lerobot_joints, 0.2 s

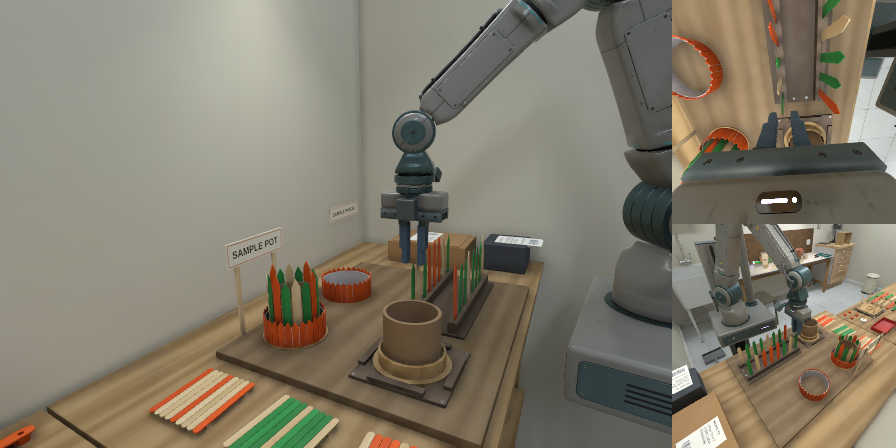R joints -36 15 -10 120 4 46 106, 427 182 147, 0 0 -100, -99 -12 0, 19. Torso joints 480. Camera 110 801 363, 61 -76 -21, -78 -62 -4
{"j1.pos": -35.6, "j2.pos": 14.7, "j3.pos": -10.4, "j4.pos": 119.8, "j5.pos": 3.7, "j6.pos": 45.5, "j7.pos": 105.9, "grip.pos": 17, "t1.pos": 479.7}

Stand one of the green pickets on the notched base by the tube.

{"j1.pos": -34.7, "j2.pos": 16.8, "j3.pos": -10.4, "j4.pos": 120.6, "j5.pos": 4.5, "j6.pos": 43.2, "j7.pos": 104.4, "grip.pos": 17, "t1.pos": 479.7}
